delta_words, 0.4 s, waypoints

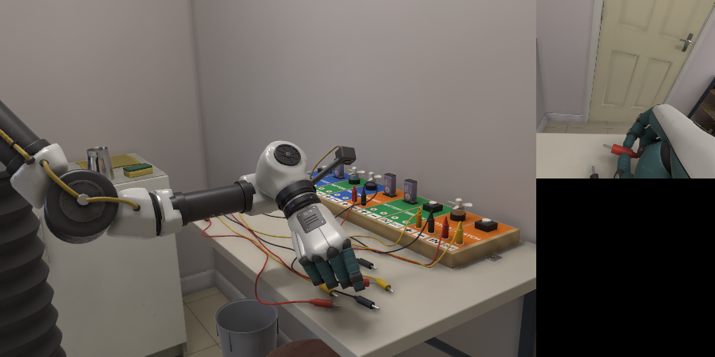R 112 352 622, 41 91 -12, 7 -16 -98, 1, tips 18 35 106, 19 57 108, 6 44 66, -10 41 59, -21 40 53. Base. Camera 1261, -1 28 96, 100 5 0

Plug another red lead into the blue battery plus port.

R left 1 up 35 away 8 tipnear 5 ccw 5 tipleft 3 close 1t500504498i500497498m500500500r499502499l500500500
